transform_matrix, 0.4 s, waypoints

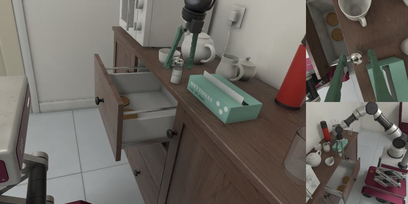R 613 193 866, 2 21 -98, 100 -9 0, 64. Camera 242 -422 1117, 37 78 -50, 92 -37 12
matrix: 0.087 0.996 0.016 0.613 0.975 -0.089 0.205 0.193 0.206 -0.002 -0.979 0.866; gripper: 0.064

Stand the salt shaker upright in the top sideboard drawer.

matrix: 0.088 0.996 0.017 0.613 0.975 -0.089 0.205 0.193 0.206 -0.001 -0.979 0.866; gripper: 0.024
